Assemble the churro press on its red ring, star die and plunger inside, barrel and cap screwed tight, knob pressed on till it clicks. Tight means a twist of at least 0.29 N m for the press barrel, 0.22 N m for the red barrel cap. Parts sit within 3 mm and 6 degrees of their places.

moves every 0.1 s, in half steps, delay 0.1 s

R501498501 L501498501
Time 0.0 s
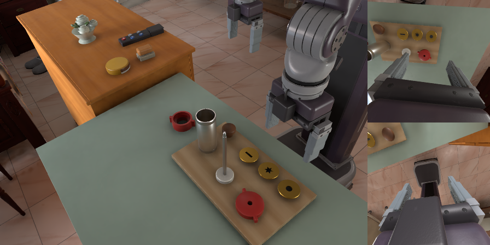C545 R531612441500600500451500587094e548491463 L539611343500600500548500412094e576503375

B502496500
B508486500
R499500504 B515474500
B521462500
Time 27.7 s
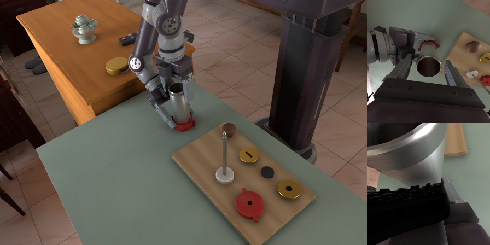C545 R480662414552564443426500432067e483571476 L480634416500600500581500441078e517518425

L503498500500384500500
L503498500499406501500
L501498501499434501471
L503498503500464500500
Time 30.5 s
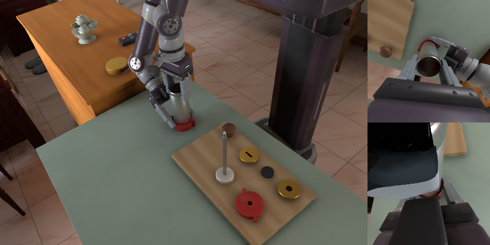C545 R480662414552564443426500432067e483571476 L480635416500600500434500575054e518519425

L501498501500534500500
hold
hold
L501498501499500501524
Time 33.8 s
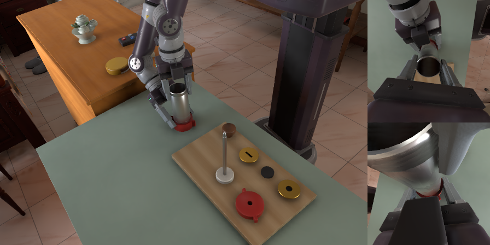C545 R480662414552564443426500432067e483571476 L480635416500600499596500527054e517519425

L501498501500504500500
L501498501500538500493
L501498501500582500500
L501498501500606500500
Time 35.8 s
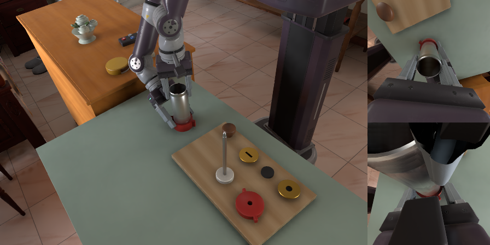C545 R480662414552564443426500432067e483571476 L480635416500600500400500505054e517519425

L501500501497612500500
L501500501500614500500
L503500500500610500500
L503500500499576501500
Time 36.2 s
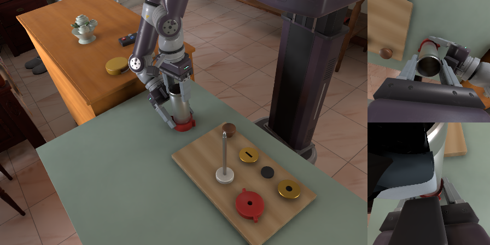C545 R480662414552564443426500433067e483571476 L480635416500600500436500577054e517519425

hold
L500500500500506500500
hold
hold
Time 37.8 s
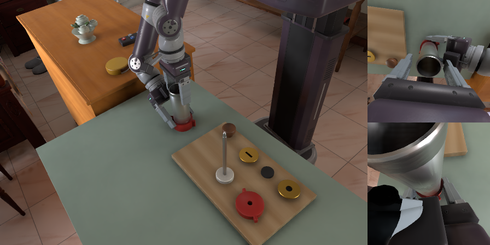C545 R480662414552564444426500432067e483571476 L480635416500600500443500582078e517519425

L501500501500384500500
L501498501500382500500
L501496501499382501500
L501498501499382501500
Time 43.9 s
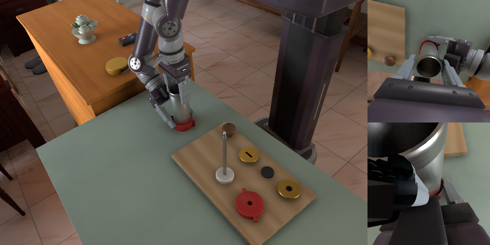C545 R480662414552564443426500432067e483571476 L480636416501600500443501582064e518520425

L503480500
L503460500
L506436494500492500500
L512422481500478500491
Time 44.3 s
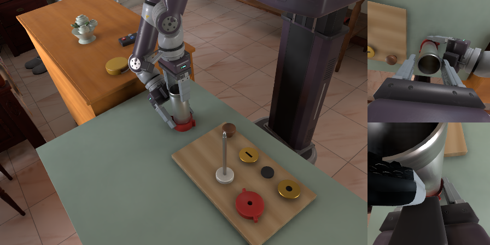C545 R480662414552564443426500432067e483571476 L481632416500600500443501582064e519517426

L525428452500448500500
L540442422500418500491
L548454404500402500500
L552462400500396500495
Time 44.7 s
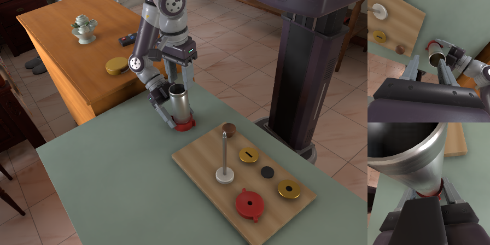C545 R480662414552564443426500432067e483571476 L485618406500600500419500558047e527506421

L553472399500394500500
L553482399500394500496
L553494396499394499500
L555504397500394497500
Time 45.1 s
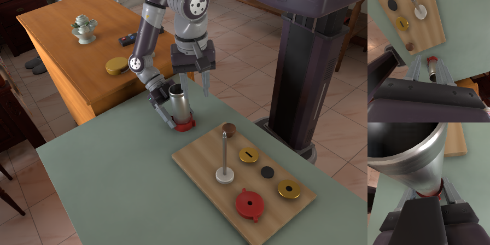C545 R480662414552564443426500432067e483571476 L495612385499600500401499487038e535502410

L551510404499402499500
L544512414499414499500
L534510436499436499500
L523506459497458500497
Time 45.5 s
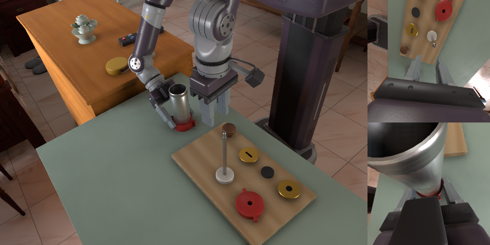C545 R480662414552564443426500432067e483571476 L505614365500600501433500426038e540506398

L512500481497478500500
hold
hold
hold
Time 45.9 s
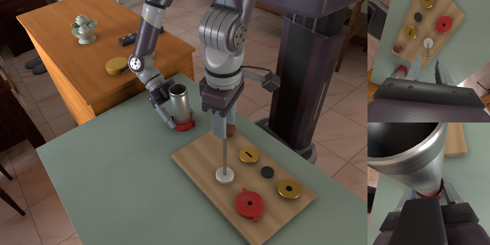C545 R481662414552564443426500432067e483571476 L508615359500600500449500414035e542508395

hold
hold
L503512503
L504528504
L504542504
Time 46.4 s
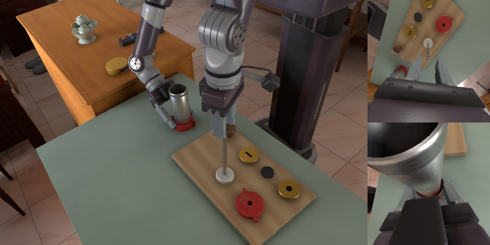C545 R481662414552564444426500432067e483571476 L508616359500600500449500414035e542508395

L501548504
L501542504
L501530504
L501516501
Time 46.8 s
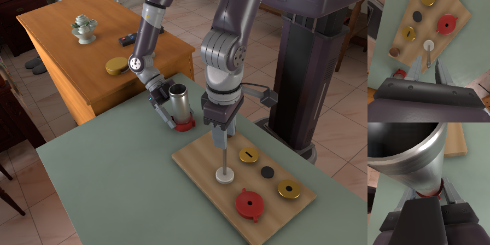C545 R481662414552564444426500432067e483571476 L509625359500600500449500414035e540515392

L501506501
hold
L501498504
L501498504500500500464
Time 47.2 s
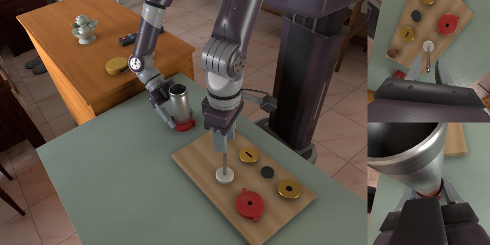C545 R481662414552564444426500432067e483571476 L509628359500600500449500414035e539516392

hold
hold
hold
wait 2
L500478503
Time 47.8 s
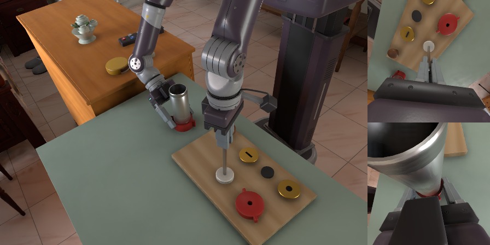C545 R481662414552564443426500432067e483571476 L509628359500600500449500414009e539517392

L500458506500498500500
L492432514500492500500
L481416531500486500500
L466410556500474500500
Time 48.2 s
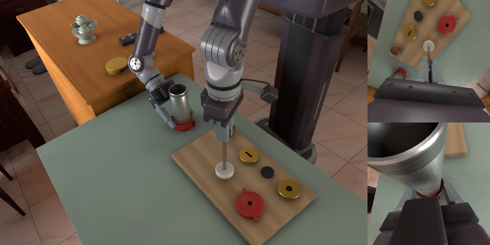C545 R481662414552564444426500432067e483571476 L508620360500600500451500413009e540511394

L455412576500464500500
L448416586501460501500
L443422587501460501500
L442434591501460501500
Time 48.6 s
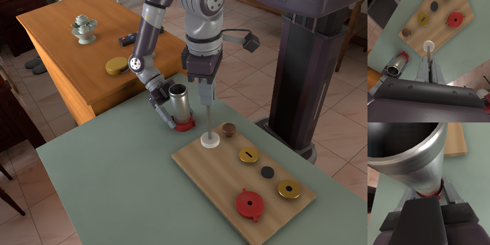C545 R481662414552564444426500432067e483571476 L499603374500600499472499404009e540498406

L441446596501460501500
L437460600501458501500
L434470603501458501500
L438484599503462500500
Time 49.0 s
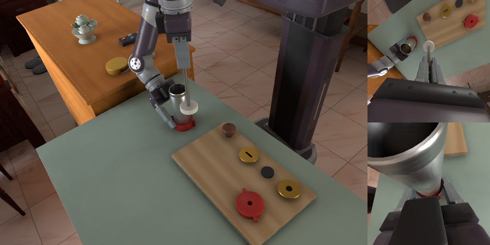C545 R481662414552564443426500432067e483571476 L487591393500600499501499400009e538493419

L443492590501468501500
L457498567501476501500
L472498546501484501500
L488502524501490501500
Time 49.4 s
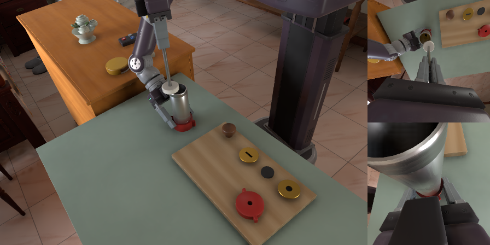C545 R480662414552564443426500432067e483571476 L475589411500600499524499403009e532495427

L497504509
L501506501
L501506501
hold
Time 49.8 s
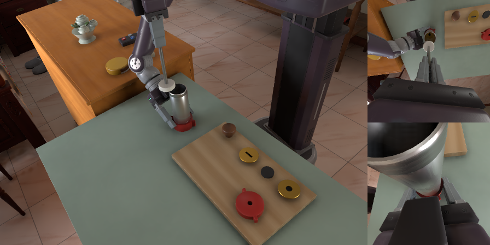C545 R480662414552564443426500432067e483571476 L474591414500600500529500404009e531496428

hold
hold
L520500505
L537504511
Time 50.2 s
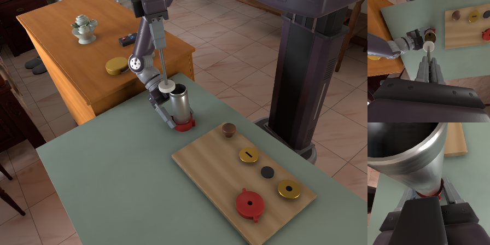C545 R480662414552564443426500432067e483571476 L473591414500600500529500404009e530496428

L540506511
L533506509
L517510505
L506516503
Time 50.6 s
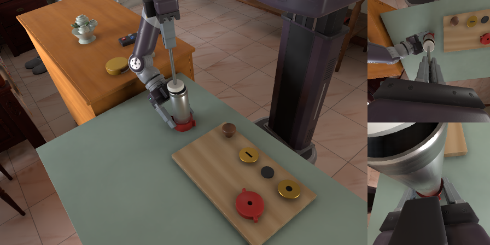C545 R481662414552564444426500432067e483571476 L480593416499600500529500404009e534493429

L501526501
L501538501
Re499502499 L503556503e469528492
L501574501
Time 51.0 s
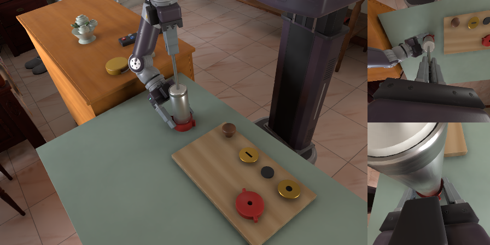C545 R480662414552564443426500432067e483571476 L481599416500600500529500404009e532496429

L501588501
L503588500
L504576501
L504560501
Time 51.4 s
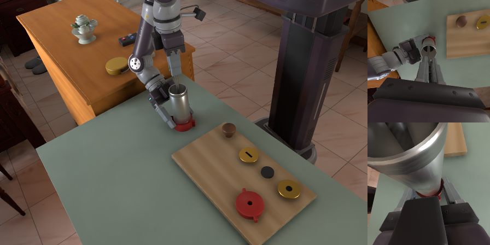C545 R480662414552564443426500432067e483571476 L481617416500600500529500404009e524505427

L504540501
L501522501
L501508501
hold
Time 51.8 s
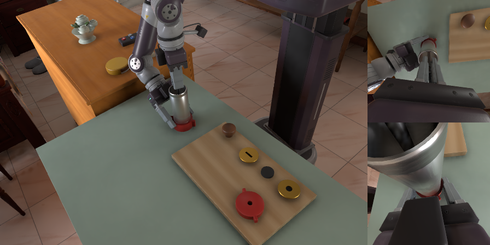C545 R480662414552564443426500432067e483571476 L481626416500600500529500404009e521512426

hold
L503498503500500500521
hold
hold
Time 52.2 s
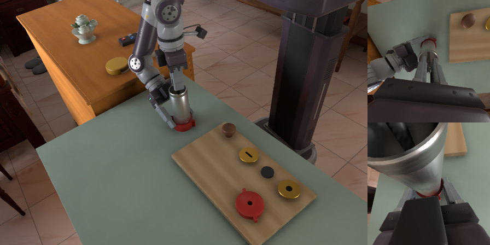C545 R480662414552564443426500432067e483571476 L481627416500600500529500404029e520513426

hold
L503496500
L503482500
L501462501
L501436499
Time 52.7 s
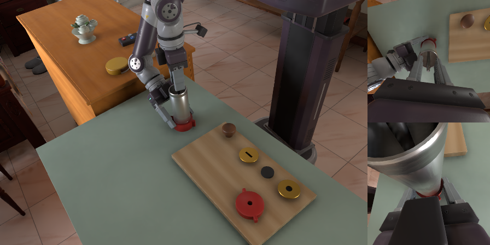C545 R480662414552564443426500432067e483571476 L481625416500600500529500404030e521512426

L501422490499496499509
L504434456499484499500
L507460421500470500510
L514488397500460500500
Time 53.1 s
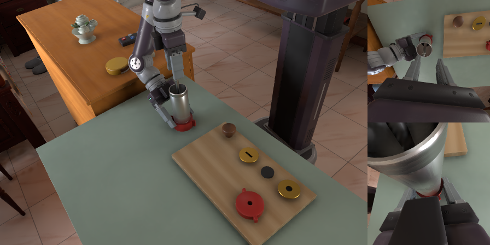C545 R481662414552564443426500432067e483571476 L481611410500600499536500407048e526503425

L521508389501456499507
L534526393500454500500
L545540402497454500506
L557552410497454500500
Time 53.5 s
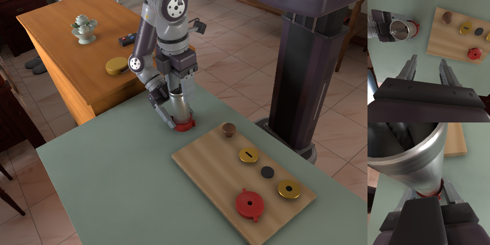C545 R480662414552564443426500432067e483571476 L486614387500600501563501423061e529506412

L562558413497454500506
L565562415499454501500
L565564415499454501506
L567564417499454499500
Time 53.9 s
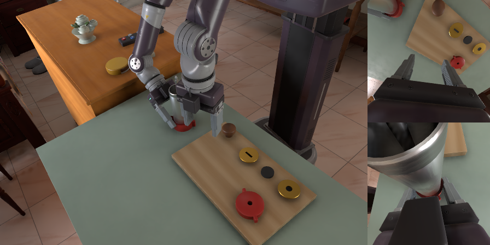C545 R480662414552564443426500432067e483571476 L498627369500600501585501448073e532515399

L565562415497454500506
L565562415497454500500
L564562417497454500505
L558558425497458500500
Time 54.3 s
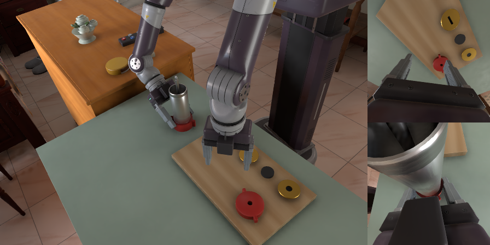C545 R480662414552564443426500432067e483571476 L511640351500600501598500479084e539527386

L551550436497464500500
L537536453497474500500
L526522470497482500500
L514510486
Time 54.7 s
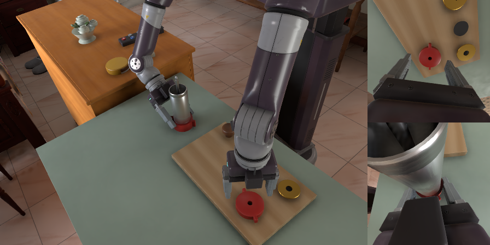C545 R481662414552564443426500432067e483571476 L520650338500600501600500502084e545540378

L506502497
hold
hold
L500508503
L500522503
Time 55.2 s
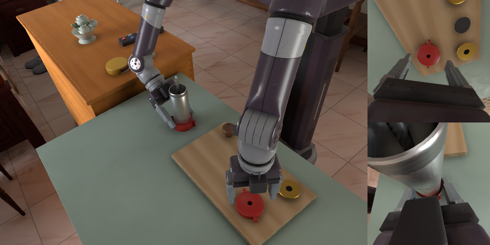C545 R481662414552564443426500432067e483571476 L521651337500600500600500504084e546542377

L500534503
L499540501
L500536503
L500524503
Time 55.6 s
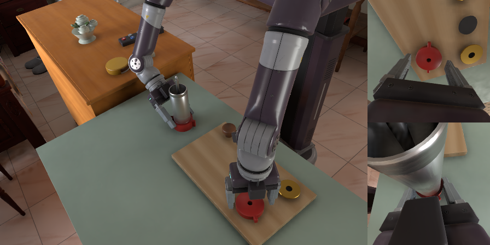C545 R481662414552564443426500432067e483571476 L521658337500600500600500504084e546548376

L501512501
hold
hold
hold
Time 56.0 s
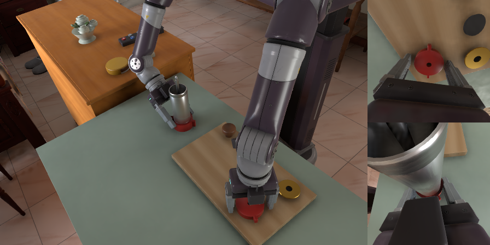C545 R481662414552564443426500432067e483571476 L521662336500600500600500504084e546552376

L500498503500500500473
hold
hold
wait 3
L501480501
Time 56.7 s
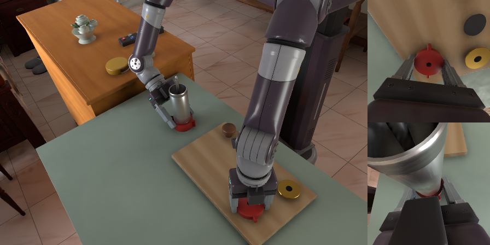C545 R481662414552564443426500432067e483571476 L521662336500600500600500504066e546552376

L500460506500498500500
L496438516500492500500
L489428534500482500500
L478424563501466499500
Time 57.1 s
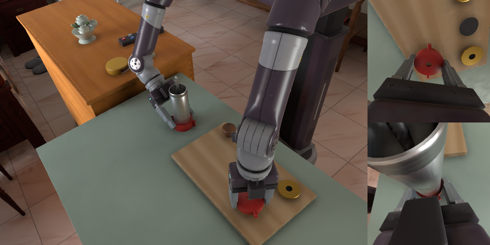C545 R481662414552564444426500432067e483571476 L521655337500600499600500506066e546545377

L469428587501452499500
L463432598503446500500
L462434602503444500500
L462434602503442500500
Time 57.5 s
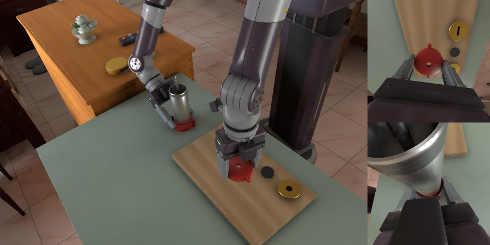C545 R481662414552564443426500432067e483571476 L515640353500600499593500537066e541526385

L462434602503442500500
L462434602503444500500
L462434602501444501500
L464438604501444501500
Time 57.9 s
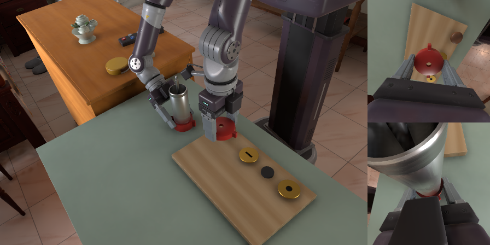C545 R481662414552564443426500432067e483571476 L507627374500600499570501571066e536511399

L462446605503442500500
L459456608503442500500
L459464608503444500500
L465476602503450500500
